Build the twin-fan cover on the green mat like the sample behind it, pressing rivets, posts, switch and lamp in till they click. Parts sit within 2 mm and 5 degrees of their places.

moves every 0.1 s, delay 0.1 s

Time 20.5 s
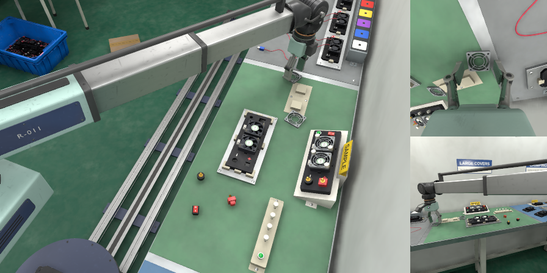C553 R578694463498600495572505569062e558635453

hold
hold
R500500500500500500483
hold
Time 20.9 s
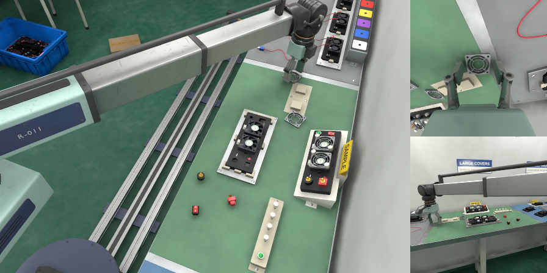C553 R578695463498600495572505569062e558637453

hold
hold
hold
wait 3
R499491499
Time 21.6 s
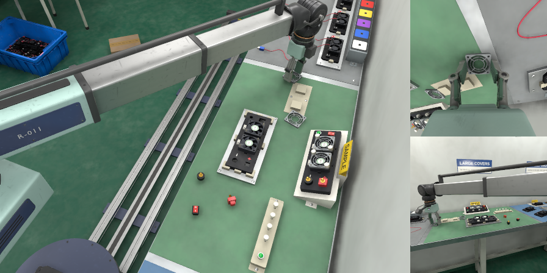C553 R578695463498600495572505569049e558637453

R498481495500502499500
R491471484500508499500
R483467471501515499500
R473472455501523499500
